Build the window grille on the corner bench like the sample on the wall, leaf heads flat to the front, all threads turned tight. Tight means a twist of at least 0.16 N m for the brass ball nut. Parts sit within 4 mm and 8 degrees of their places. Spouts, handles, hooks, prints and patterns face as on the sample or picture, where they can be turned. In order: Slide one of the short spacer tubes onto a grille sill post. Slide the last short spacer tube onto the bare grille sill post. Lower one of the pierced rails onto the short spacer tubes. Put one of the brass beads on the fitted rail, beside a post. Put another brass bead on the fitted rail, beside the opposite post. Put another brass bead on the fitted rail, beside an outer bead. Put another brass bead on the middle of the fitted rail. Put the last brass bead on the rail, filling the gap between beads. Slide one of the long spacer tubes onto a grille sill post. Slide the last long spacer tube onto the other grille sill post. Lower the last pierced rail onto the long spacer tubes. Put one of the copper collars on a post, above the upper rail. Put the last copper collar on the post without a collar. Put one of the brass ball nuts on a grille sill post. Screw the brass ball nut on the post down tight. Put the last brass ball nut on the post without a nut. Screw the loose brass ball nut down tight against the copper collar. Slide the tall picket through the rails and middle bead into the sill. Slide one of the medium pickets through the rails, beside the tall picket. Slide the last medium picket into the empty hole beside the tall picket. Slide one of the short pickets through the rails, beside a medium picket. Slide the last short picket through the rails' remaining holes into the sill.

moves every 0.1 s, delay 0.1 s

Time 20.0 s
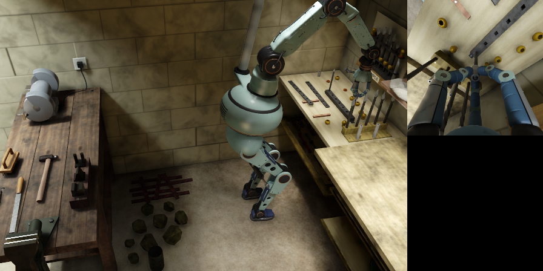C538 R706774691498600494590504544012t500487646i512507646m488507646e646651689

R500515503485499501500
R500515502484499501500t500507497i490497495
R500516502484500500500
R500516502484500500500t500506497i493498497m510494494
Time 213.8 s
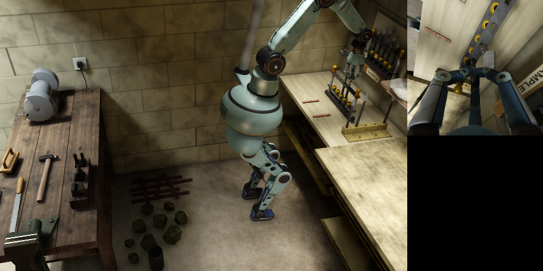C538 R702759714505600502598495519004t500487646i507504645m492504645e634642694

hold
R500501500t500520489i491490493m508491494
Rt500509495i497494497m503495497
Rt500499500i501500500m499500500
Rt500497500i503501500m498501500
Rt500496500i504502500m496501500
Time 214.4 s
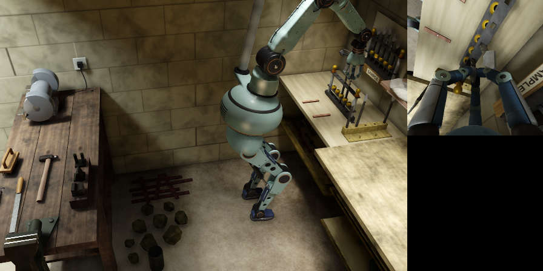C538 R702759714505600502598495519008t500485646i508506645m492506645e634642694

Rt500492500i510505501m491504501
Rt500492500m490505501
Rt500496500m493504501
Rt500500501
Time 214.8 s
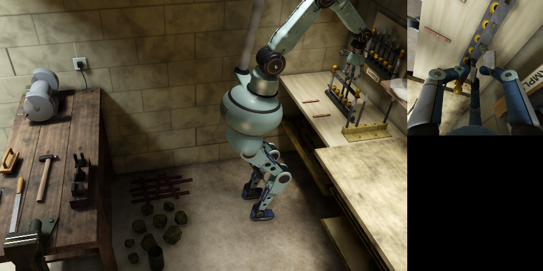C538 R702759714505600502598495519026t500477646i517510646m483510646e634642694

R500495500t500502500
R500489500t500501500
R500481500
R500475499
